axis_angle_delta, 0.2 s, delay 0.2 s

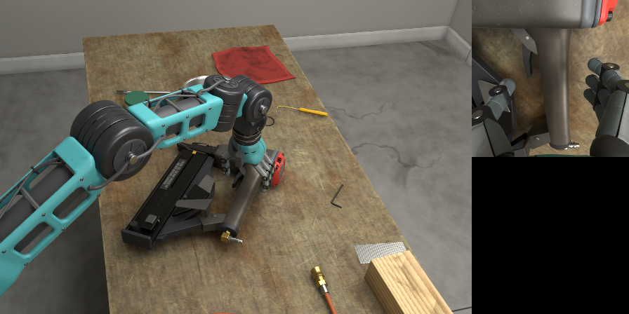R 341 -589 72, 6 -9 -99, -56 -83 5, 78, tips 0 -47 122, 19 45 123, 0 45 123, -19 45 123. Camera -468 -296 909, 70 -23 -67, -25 -97 7

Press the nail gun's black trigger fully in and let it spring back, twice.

position: 0.1 -0.4 -3.0; gripper: 7.0; thumb: 0.0 0.8 0.0; index: 0.0 -0.3 0.0; middle: 0.0 -0.3 0.0; ring: 0.0 -0.3 0.0
